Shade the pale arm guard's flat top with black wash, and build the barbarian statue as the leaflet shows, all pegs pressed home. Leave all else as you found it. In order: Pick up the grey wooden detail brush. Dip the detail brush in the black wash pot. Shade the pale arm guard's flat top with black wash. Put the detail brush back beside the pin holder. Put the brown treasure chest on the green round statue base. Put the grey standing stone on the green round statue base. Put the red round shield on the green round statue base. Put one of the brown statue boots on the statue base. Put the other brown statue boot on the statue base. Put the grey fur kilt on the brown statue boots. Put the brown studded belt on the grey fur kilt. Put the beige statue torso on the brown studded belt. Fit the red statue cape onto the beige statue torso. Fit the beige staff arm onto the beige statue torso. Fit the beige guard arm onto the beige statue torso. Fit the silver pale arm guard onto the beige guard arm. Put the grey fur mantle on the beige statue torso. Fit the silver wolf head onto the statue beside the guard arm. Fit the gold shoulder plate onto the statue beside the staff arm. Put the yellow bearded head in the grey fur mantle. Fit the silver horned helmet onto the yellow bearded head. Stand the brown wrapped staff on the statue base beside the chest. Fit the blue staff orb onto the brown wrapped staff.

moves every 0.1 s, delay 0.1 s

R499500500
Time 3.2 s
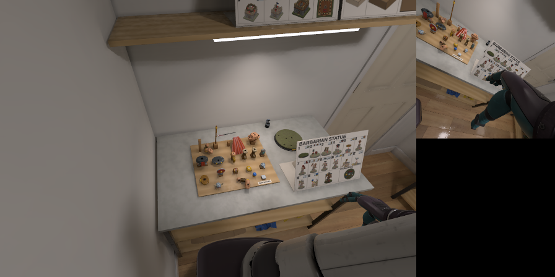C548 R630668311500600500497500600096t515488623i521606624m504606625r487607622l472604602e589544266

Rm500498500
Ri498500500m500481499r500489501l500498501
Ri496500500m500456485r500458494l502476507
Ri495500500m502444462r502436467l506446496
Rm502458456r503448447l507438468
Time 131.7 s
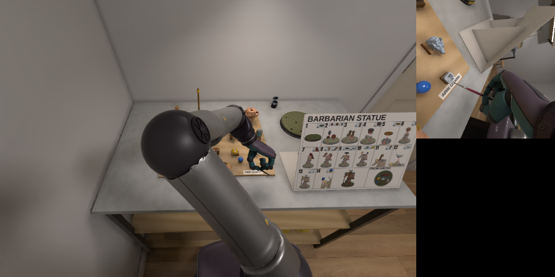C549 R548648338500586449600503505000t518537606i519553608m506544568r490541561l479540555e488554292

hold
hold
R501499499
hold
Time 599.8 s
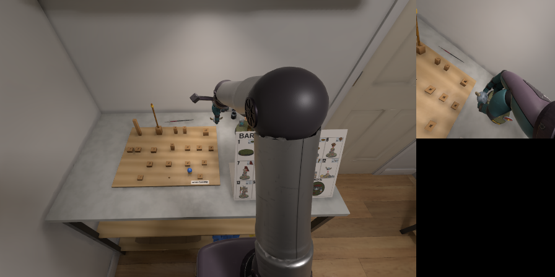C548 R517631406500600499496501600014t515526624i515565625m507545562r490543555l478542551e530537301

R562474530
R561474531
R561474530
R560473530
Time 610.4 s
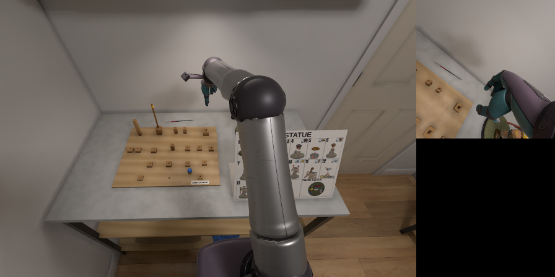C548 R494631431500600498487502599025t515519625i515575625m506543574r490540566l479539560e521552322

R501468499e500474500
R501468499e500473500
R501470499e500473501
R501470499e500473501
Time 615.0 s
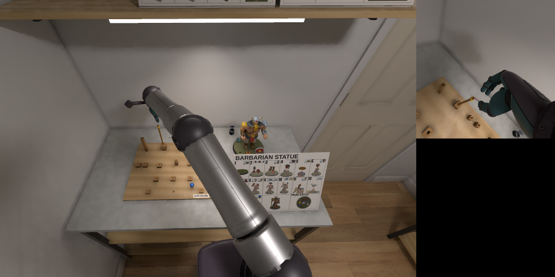C548 R437661424500600500472500596021t515528625i524565626m507565625r490541566l479540560e494586325

R499513498l500499500
R501509498
hold
R501501499501500500500
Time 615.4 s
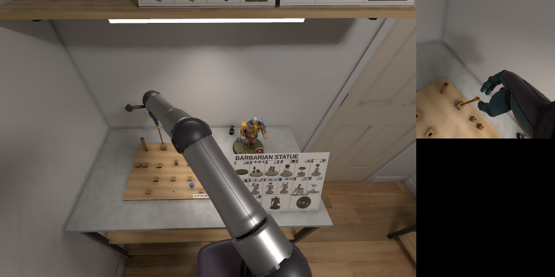C548 R437665423500600500471500596022t515528625i524565626m507565625r490540567l479539560e494588326

hold
hold
hold
R501503499
R501508499
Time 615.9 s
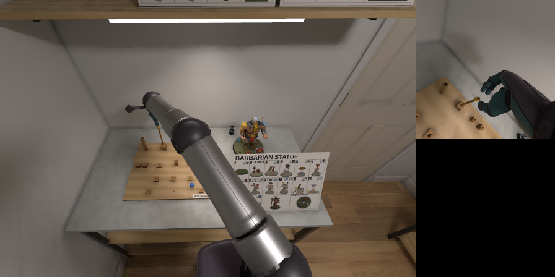C548 R436666424500600500471500596022t515528625i524565626m507565625r490540567l479539560e493588326

R501514499
R502518499
R502518499
R502515498
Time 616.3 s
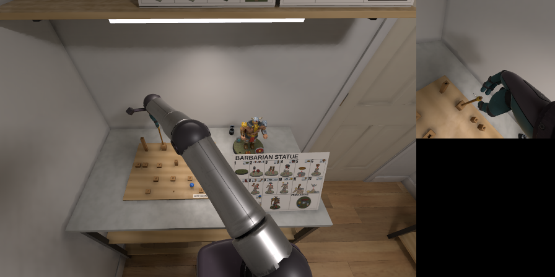C548 R437671424500600500471500596022t515528625i524565626m507565625r490540567l479539560e493591326

R501510498
R501506498
hold
hold
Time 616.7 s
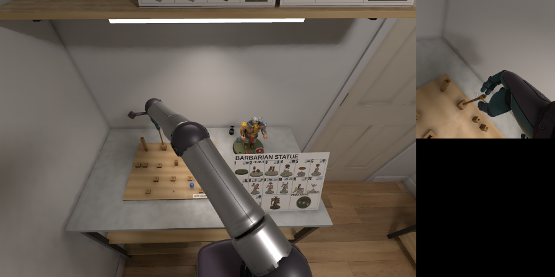C548 R437674423500600500471500596022t515528625i524565626m507565625r490540567l479539560e492592327

hold
Rt500507500i500494500m500495500
hold
Rt500507500i500493500m500494500
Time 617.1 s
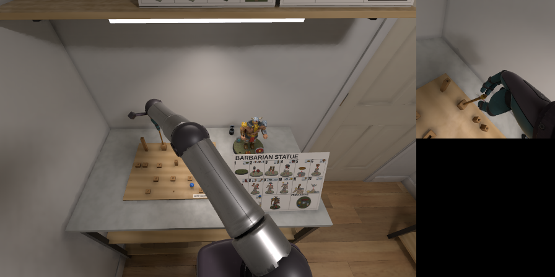C548 R437674424500600500471500596011t515534625i524560626m507561626r490540567l479539560e492593327

Rt500506500i500493500m500494500
Rt500506500i500493500m500494500
Rt500501499i500497499m500497499
Rt501506497i499497498r500500499
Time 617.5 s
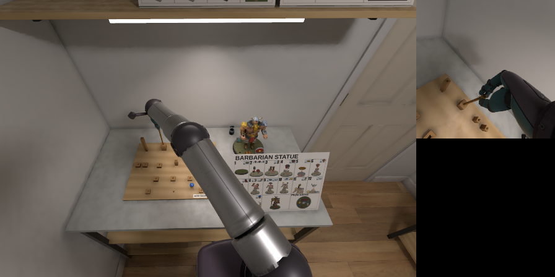C548 R437674424500600500471500596006t515535625i524555626m507557626r490540567l479539560e492593327

Rt501511496i499496498m499496498r500500497l501501498
Rt501515495i499495498m499495497
Rt501513496i499494498r500500497l501500497
Rr500500497l501500497
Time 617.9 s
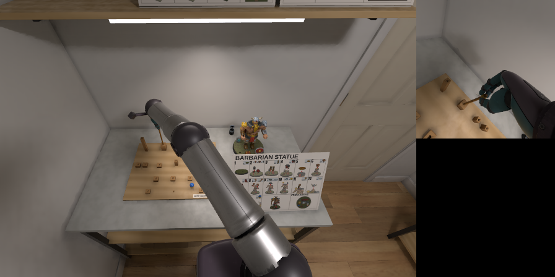C548 R437674423500600500471500596003t515538624i524555626m506557625r490540564l479539558e492593327

Ri498494498r500500497
R501498499r500500497l500500498
R501493499r500500497l500500498
R501486499
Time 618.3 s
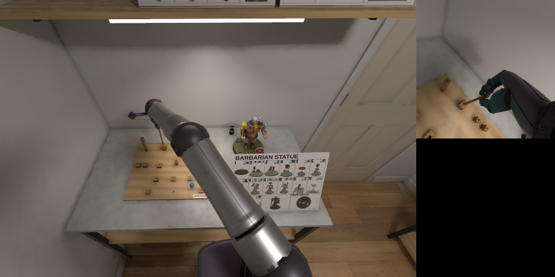C548 R436674424500600500471500596004t515537624i524555626m506557625r490540560l479539555e492592327

R501477499r500501497l500501498
R502470498
R502466498
R503465498500498500500r499501499l500501498
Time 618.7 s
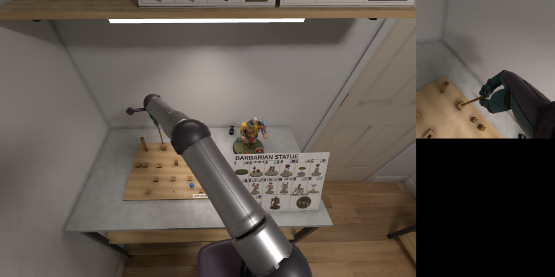C548 R437664423500600500471500596004t515537624i524555626m506557625r490541557l479540552e494588326

R507467498500496500500
R513471498500494500500
R526477498499492500500r500501499
R538482496499490500500
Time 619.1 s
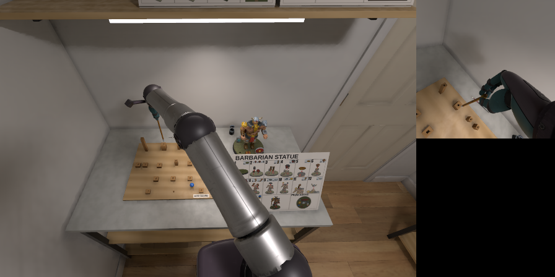C548 R442655423500600500464500593004t515538624i524555626m506557625r490542556l478541551e498581325

R552483495500487500500
R560482494500485500500
R566481493500483500500
R568481493500483500500
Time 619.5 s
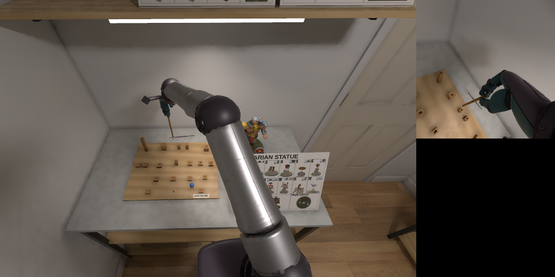C548 R458651422500600500451500587003t515538624i524555626m506557625r490542556l478541551e515569326

R568481493500483501500
R569480493500483501500
R569480493499482500500
R569480494499482500500
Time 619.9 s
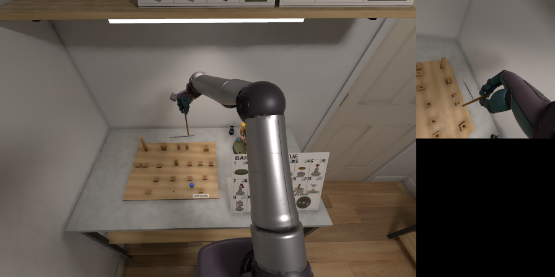C548 R481644420500600500435500576003t515538624i524555626m506557625r490542556l478541551e537562326

R569481494499482500500
R569481494499483501500t500511497r500501499l500501500
R569481494500483501500
R569481494500483500500
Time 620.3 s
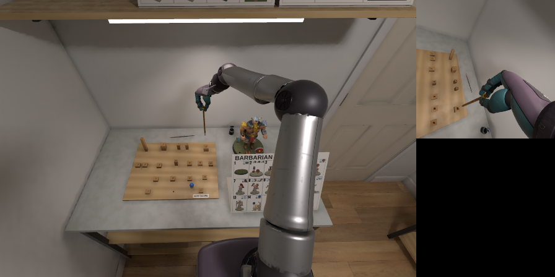C548 R503638419500600500421500561003t515538624i524555626m506557625r490543556l478542551e555561324

R569481493500483500500
R569481493499483500500
R569481494499483500500
R568482494499483500500
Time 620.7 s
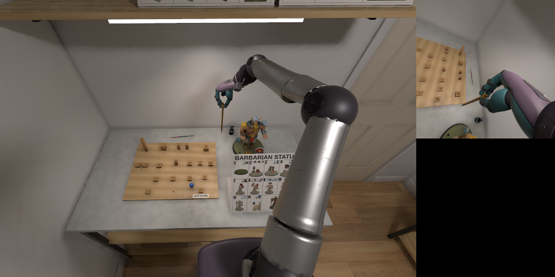C548 R529631417500600500409500542003t515538625i524555626m506557625r490543556l478542551e568564322

R564483494499484500500
R557485494499485500500
R544493495500488500500
R532502496500491500500
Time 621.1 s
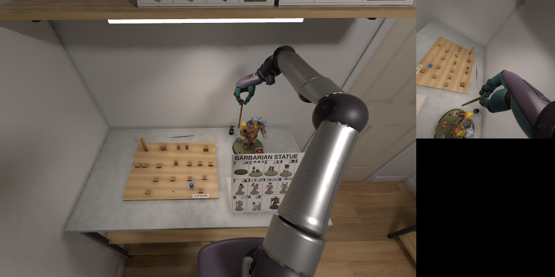C548 R545627416500600500404500528003t515538625i524555626m506558625r490543556l478542551e575570323

R518510497500493500500
R508515498499495500500
R502514499
R500510499
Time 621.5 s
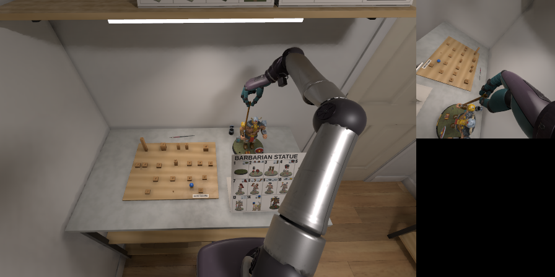C548 R550632415500600499402500521003t515538625i524555626m506558625r490543556l478542551e576574325

R500505498
hold
R500500498
hold
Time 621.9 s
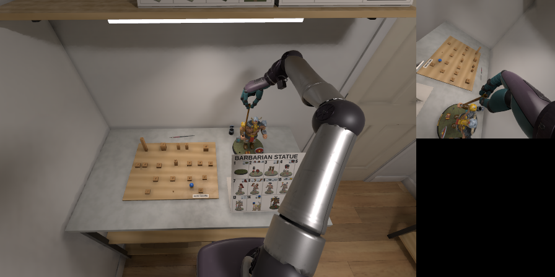C548 R550633415500600499402500521003t515538625i524555626m506558625r490543556l478542551e577574325

hold
hold
hold
R498499499
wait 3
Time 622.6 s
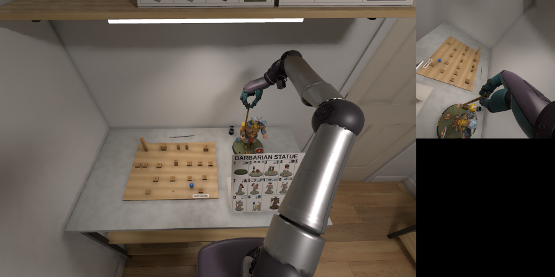C548 R550633415500600499402500521003t515538625i524555626m506558625r490543556l478542551e576574326

hold
R500501498
R499503497
R499505497
R499505497
R499505497
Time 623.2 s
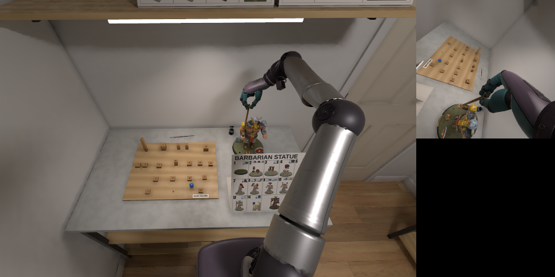C548 R549634415500600499402500521003t515538625i524555626m506558625r490543556l478542551e577574325

hold
R499502497
hold
hold
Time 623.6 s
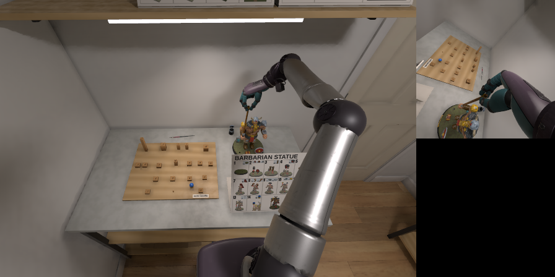C548 R549635414500600499402500521003t515538625i524555626m506558625r490543556l478542551e577574325

R500499499
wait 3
R499500499
R499500500
R499501500
R500502499
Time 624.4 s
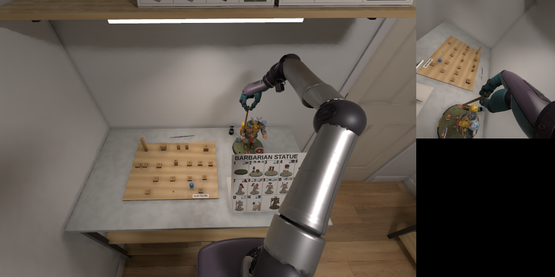C548 R549636415500600499402500521003t515538625i524555626m506558625r490543556l478542551e577574325

R500503498
R500503498
R500503499
R500503499
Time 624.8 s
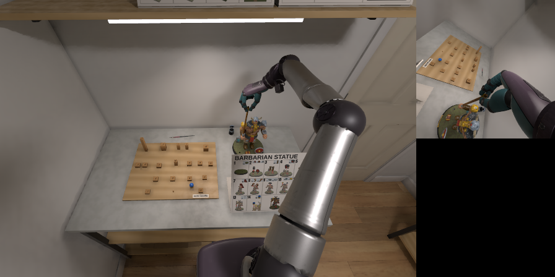C548 R549637415500600499402500521003t515538625i524555626m506558625r490543556l478542551e577574325

hold
hold
hold
hold
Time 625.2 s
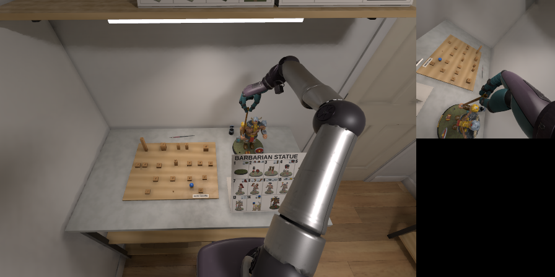C548 R549637415500600499402500521003t515538625i524555626m506558625r490543556l478542551e577574325

hold
R500502499
R500504499
R500506498
R500506498
R500506498
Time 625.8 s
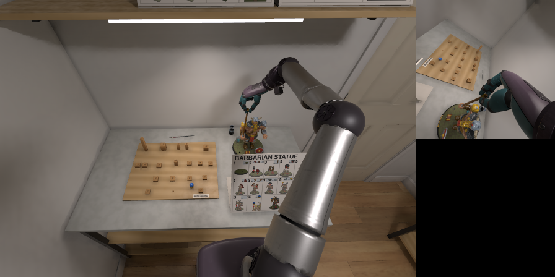C548 R549639415500600499402500521003t515538625i524555626m506558625r490543556l478542551e578575326

R500506499t499511496
R500506499
R500504499
hold
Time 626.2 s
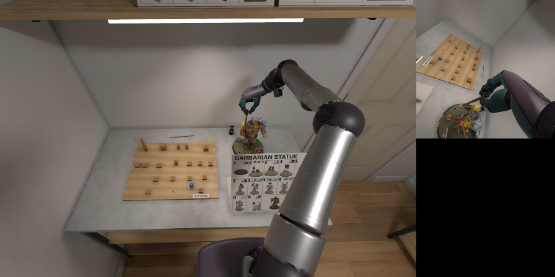C548 R549641415500600499402500521003t514538624i524554626m506558625r490543556l478542551e578576326

hold
hold
R500504498
R500509498
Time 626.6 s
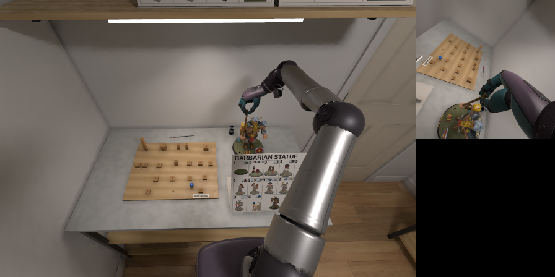C548 R549642415500600499402500521003t513538624i524554626m506558625r490543556l478542551e578576326

R501515499t502511496i499494497m500493497
R501518499501500500500
R501520499
R501521498
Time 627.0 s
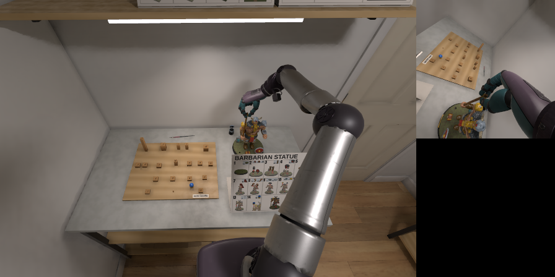C548 R549648415500600500402500521003t514538624i524554625m506558625r490543556l478542551e579577326

R501524498
R500526499
R500528499
R500529499
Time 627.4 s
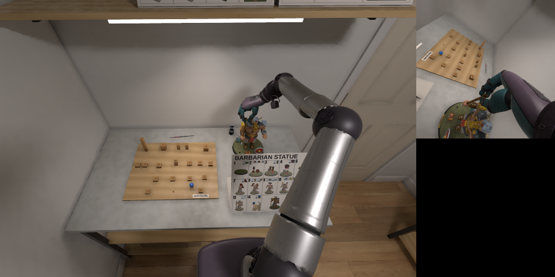C548 R550656415500600500402500521003t514538624i524554625m506558625r490543556l478542551e580581328

R500529498
R500528499
R500526499
R500523499
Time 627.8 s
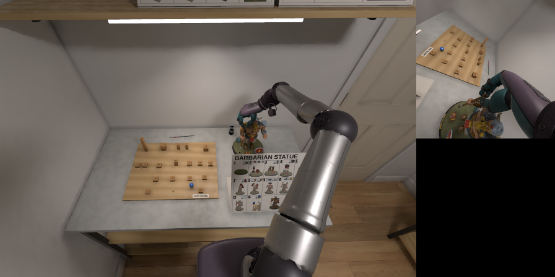C548 R550667415500600500402500521003t514538624i524554625m506558625r490543556l478542551e581585329

R500517499
R500510499
R500505499
hold
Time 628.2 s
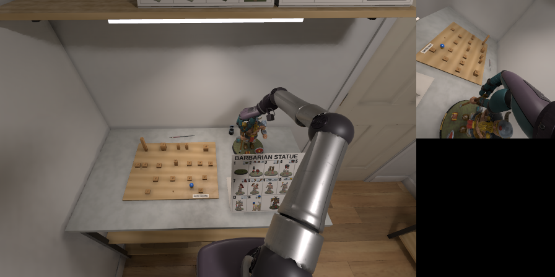C548 R550671415500600500402500521003t514538624i524554625m506558625r490543556l478542551e582588330

hold
hold
R500500498501500501500
R500500497502500501500
R501501497
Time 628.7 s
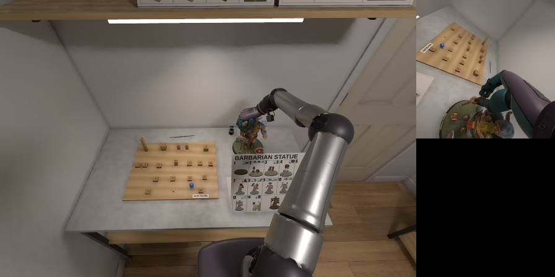C548 R550671415499600501402499521003t514538624i524554625m506558625r490543556l478542551e582588330

R500500497502500501500
R500500498
hold
hold
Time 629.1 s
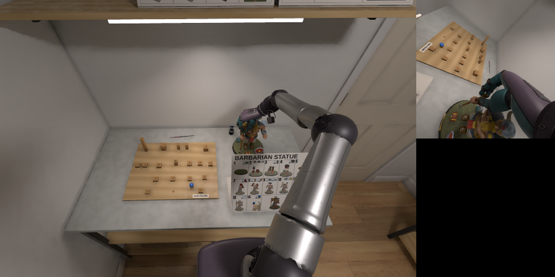C548 R550672414498600502402498521003t514538624i524554625m506558625r490543556l478542551e583587329

Rt503511496i498495498
R500501499
R500503499
R500504499
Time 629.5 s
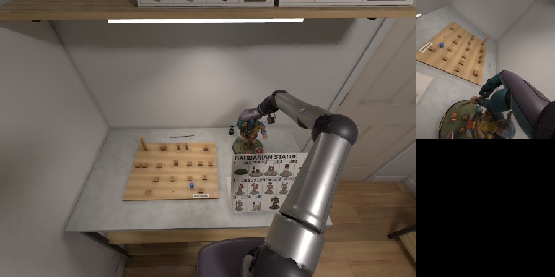C548 R550672414498600502402498521003t515538624i524555625m506557625r490543556l478542551e583588329

R499503499
R499503499
R500503499
R500503499
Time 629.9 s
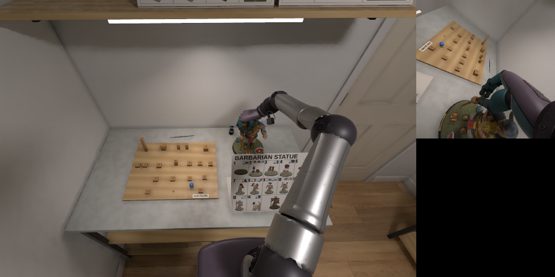C548 R550674414498600502402498521003t516538624i524555625m506557625r490543556l478542551e583589330

R500503499t500511496
R500504499
R500505499
R500505499
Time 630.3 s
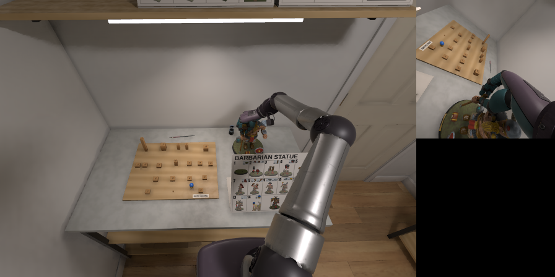C548 R550675415498600502402498521003t515538624i524555625m506557625r490543556l478542551e583590330

hold
R500503499
hold
R500502499
